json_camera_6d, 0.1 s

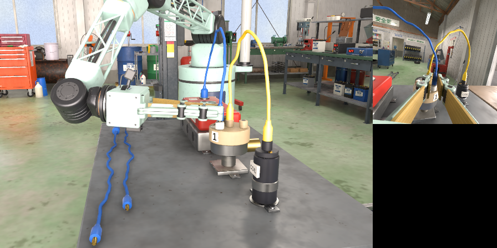R 63 -30 819, 100 8 -6, -7 24 -97, 15. Camera 331, -1 -97 -25
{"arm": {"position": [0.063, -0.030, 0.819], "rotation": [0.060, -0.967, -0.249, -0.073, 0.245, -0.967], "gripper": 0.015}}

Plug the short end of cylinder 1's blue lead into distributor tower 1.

{"arm": {"position": [0.063, -0.016, 0.822], "rotation": [0.085, -0.962, -0.259, -0.074, 0.253, -0.965], "gripper": 0.000}}
